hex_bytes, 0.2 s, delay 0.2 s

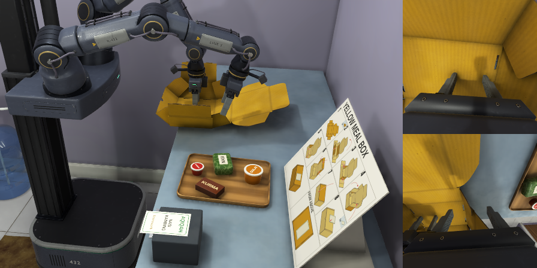R 92 680 1283, -29 96 2, -8 0 -100, 80. L -10 778 1491, 0 100 0, 9 0 100, 60. Base. Camera 1593, 1 53 85, 100 -2 0

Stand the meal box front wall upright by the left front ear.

82D7E38BC7FA7D07FD469800800800800800800747800800800
